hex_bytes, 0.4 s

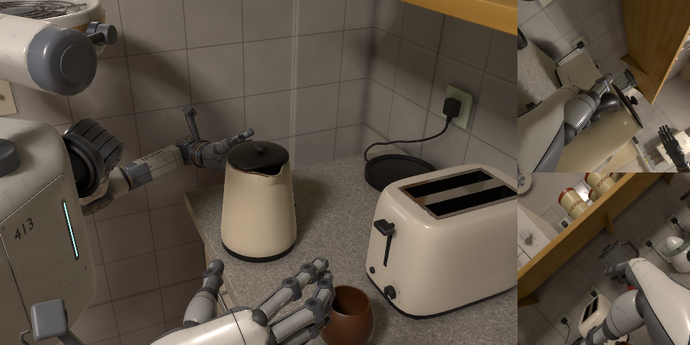R 3 334 379, 38 -1 92, 89 -28 -37, 96, tips 15 -12 123, 21 106 124, 4 106 125, -13 107 122, -28 104 102. L -61 491 883, 5 -18 -98, -99 10 -7, 0, tips 66 -95 80, 22 -58 87, 5 -52 80, -12 -49 76, -29 -54 80. Camera 1548, 0 50 87, 100 1 0

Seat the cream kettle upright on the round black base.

8008008008008008000008008008008008008008008008008008008008008008007FF7D68108697F081EFFF8008008008008217CE8008097F38008157E57FF80D7F3
